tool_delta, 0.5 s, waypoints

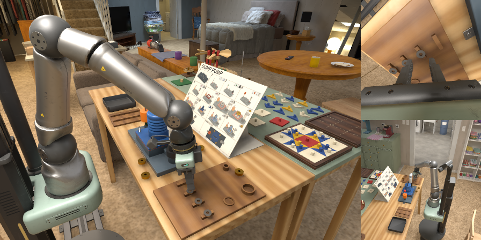R 24 478 512, 15 99 0, 2 0 100, 34. Base. Camera 542, -1 47 88, 100 1 0

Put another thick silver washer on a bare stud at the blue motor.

R503501530500500500500 B500500500
